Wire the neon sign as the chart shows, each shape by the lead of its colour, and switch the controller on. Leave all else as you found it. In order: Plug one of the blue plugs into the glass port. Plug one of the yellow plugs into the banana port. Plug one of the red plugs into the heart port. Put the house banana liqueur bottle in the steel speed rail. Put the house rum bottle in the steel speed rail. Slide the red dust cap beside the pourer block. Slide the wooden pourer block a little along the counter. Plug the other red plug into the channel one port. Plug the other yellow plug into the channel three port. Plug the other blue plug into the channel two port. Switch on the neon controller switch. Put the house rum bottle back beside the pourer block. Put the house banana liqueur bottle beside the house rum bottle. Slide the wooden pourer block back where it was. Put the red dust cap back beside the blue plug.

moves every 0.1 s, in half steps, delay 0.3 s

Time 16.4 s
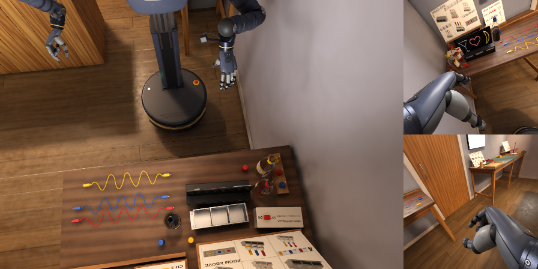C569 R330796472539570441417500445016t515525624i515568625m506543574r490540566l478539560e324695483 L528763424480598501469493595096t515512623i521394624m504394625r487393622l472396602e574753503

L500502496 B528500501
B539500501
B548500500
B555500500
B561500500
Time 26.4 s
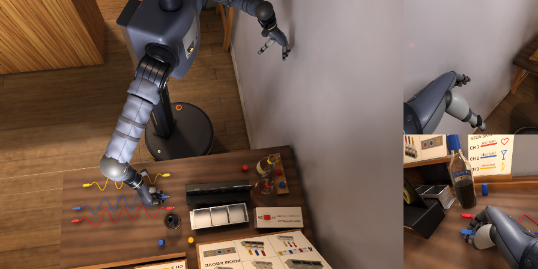C569 R465833299570571506509500400000t515535624i516558625m506544571r490540563l479540557e435724312 L592763454489598483402493519096t515512623i521394624m504394625r487393622l472396602e546753533

R531474584519542485500
R537488587522548483500m500500497r500501497l500501498
R552498581522550483500
R568498568522550483500m500500497l500501498
R593500547522550483500
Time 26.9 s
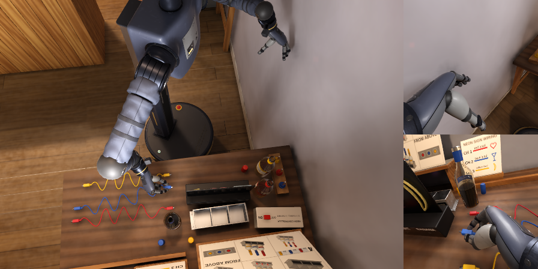C569 R470824312575566497489508401000t515535624i516558625m506544567r490540559l479540554e435721311 L592763454489598483402493519096t515512623i521394624m504394625r487393622l472396602e546753533

R613500531522550483500m500501498r499501499l500501498
R626500521521548484500
R631500516521546484500
R631500514521546484500
R630500512519546485500
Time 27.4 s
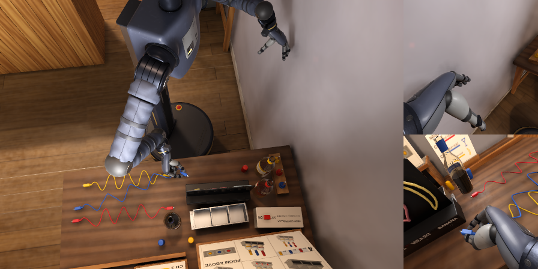C569 R491823327578557473449533421001t515535624i516558625m506544563r490541556l478541551e438735316 L592763454489598483402493519096t515512623i521394624m504394625r487393622l472396602e546753533

R630500512519546485500
R630500512521546484500
R627500509521546484500
R613502506521546484500
R577510494519542485500
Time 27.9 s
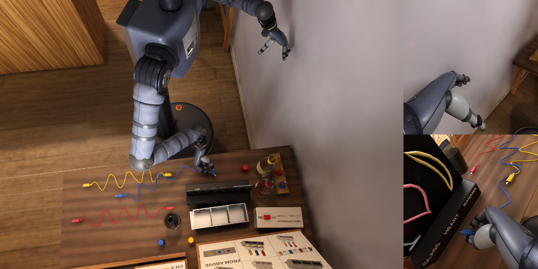C569 R530823330568553449427556461001t515535624i516558625m506545563r490542556l478542551e460758329 L592763454489598483402493519096t515512623i521394624m504394625r487393622l472396602e546753533

R537514484516536489500
R513514482513526490500
R503510485508516493500
R500504491503508496500
R499500498502502499500
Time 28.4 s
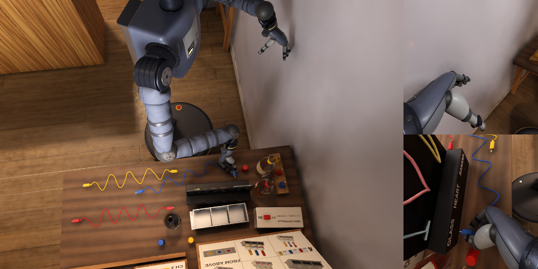C569 R550825329553555435427568498001t515535624i516558625m506545563r490542556l478542551e474765337 L592763455489598483402492519096t515512623i521394624m504394625r487393622l472396602e546753533

hold
hold
hold
hold
hold
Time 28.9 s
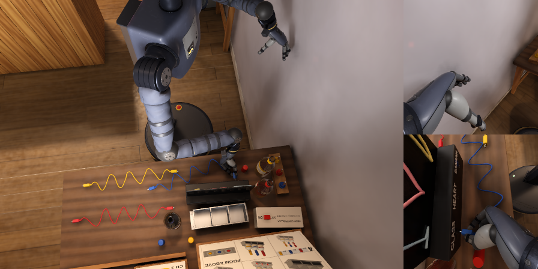C569 R550827327550556433429570506001t515535624i516558625m506545563r490542556l478542551e475765338 L592763455489598483402493519096t515512623i521394624m504394625r487393622l472396602e546753533

hold
R503500496
R504502491497498499500
R505500488
R503500489
R501500493
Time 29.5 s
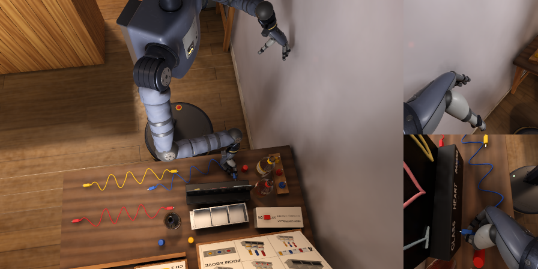C569 R551827326550556433429570506001t515535624i516558625m506545563r490542556l478542551e475765337 L592763455489598483402493519096t515512623i521394624m504394625r487393622l472396602e546753533

hold
hold
hold
R501500493503502501500
R501498486
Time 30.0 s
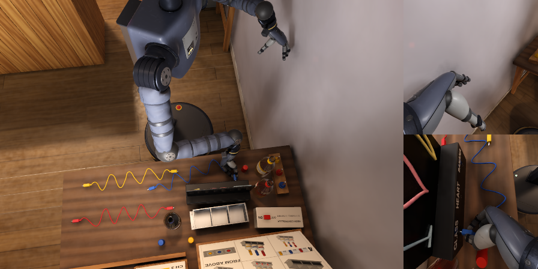C569 R551827325551555433429571505001t514535624i516558625m506545563r490542556l478542551e475765337 L592763455489598482402493519096t515512623i521394624m504394625r487393622l472396602e546753533

R503498480
R502500476
R505500472
R506498469
hold
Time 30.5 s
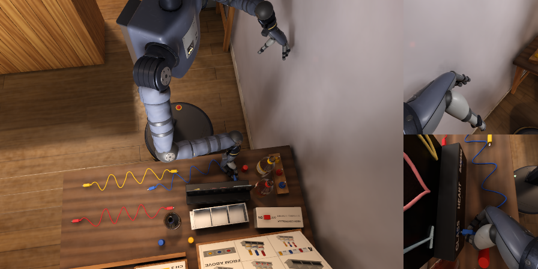C569 R551827324550556434429570506001t513536624i516558625m506545563r490542556l478542551e475764336 L592763455489598482402493519096t515512623i521394624m504394625r487393622l472396602e546753533

R504500482
hold
hold
R500500496t508528487r500501500
R499500503
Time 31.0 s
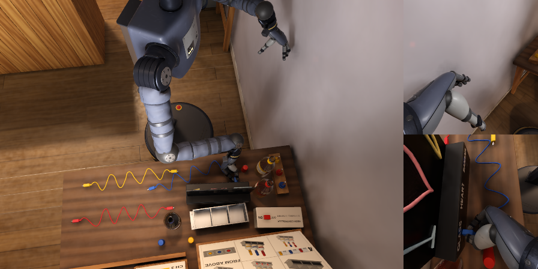C569 R552827321550556434429570506001t512536624i516558625m506545563r490542556l478542551e475763335 L592763455489598482402493519096t515512623i521394624m504394625r487393622l472396602e546753533

R500500504
R499498503
hold
hold
R499500498t505523491i504478491
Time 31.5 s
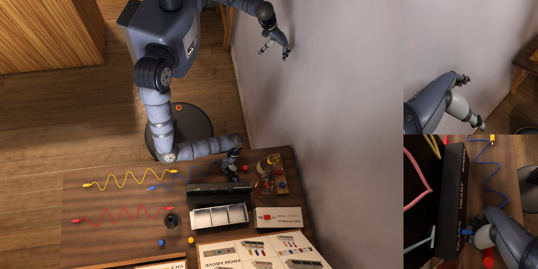C569 R552827321550556434429570506001t514535624i516558625m506545563r490543556l478542550e475764336 L592763454489598483402493519096t515512623i521394624m504394625r487393622l472396602e546753533

Rt501508498i501492498
R498498497t500499500i500501500
Rt500498500i499502500
Rt501497499i500503499
Rt501496500i500503500
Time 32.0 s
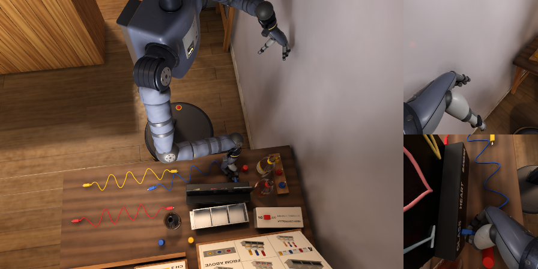C569 R552827321550556434429570506002t514535624i516559626m506545563r490543556l478542550e475764335 L592763455489598483402493519096t515512623i521394624m504394625r487393622l472396602e546753533

Rt501495500i500505500m500499505r500500503l501498504
Ri500503500m500499504r500499504l500499503
R499498503500498500500t500496500i499504500m500499507r500498507l501498505
R498482513496490505500t500497500i499503500l500499503
R493464524490478508500m500501504r500501503
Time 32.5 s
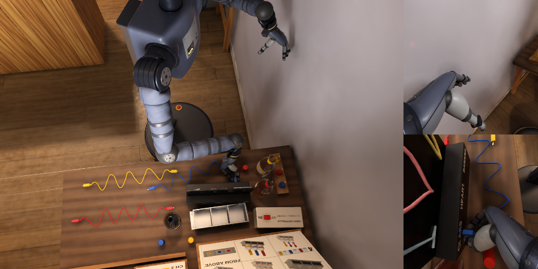C569 R552826321550556434429570506010t514529624i516564625m507544565r490542558l478541553e475763335 L592763454489598483402493519096t515512623i521394624m504394625r487393622l472396602e546753533

R476450532486466512500i500501500m500501503r500500502l500500502
R454448533481458515500r500500502
R420464522479456516500m500500502r500499502l501500502
R393482509481458515500
R377494502481460515500m500500502l501500501
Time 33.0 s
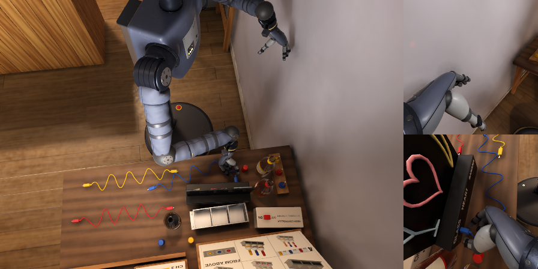C569 R547817328560554441425563482016t514526624i515568626m507544572r490541565l478539557e470760330 L592763455489598483402492519096t515512623i521394624m504394625r487393622l472396602e546753533

R376496500482462512500l500500501
R377494502482462512500
R379494501483462514500
R379494501483462514500
R379494501483462514500
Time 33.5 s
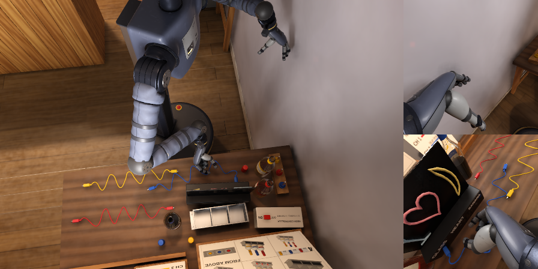C569 R516814330572554457432547444016t514526624i515568626m507544574r490540566l478539559e449745318 L592763454489598483402493519096t515512623i521394624m504394625r487393622l472396602e546753533

R379494501483462514500
R379496501483462514500
R379494501482462512500
R384496501482460512500
R395504501481458515500
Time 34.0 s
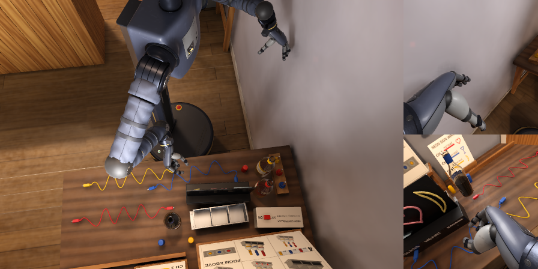C569 R483812331577559476452528417016t514526624i515568626m507544574r490540566l478539559e436727313 L592763454489598483402493519096t515512623i521394624m504394625r487393622l472396602e546753533

R415516499479456516500
R461534499481458515500
R502548499484464513500
R518544499487474510500
R515530498492484507500
